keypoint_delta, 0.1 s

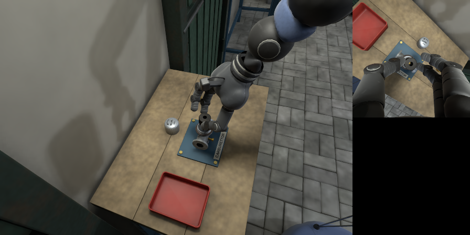R 41 463 363, -41 91 9, -22 -20 95, 32, tips 0 -26 178, 15 33 178, -15 23 181. Camera 599, -6 79 61, 100 8 0

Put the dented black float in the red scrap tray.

R494489488497496511501502482t500506499i500500500m500493499
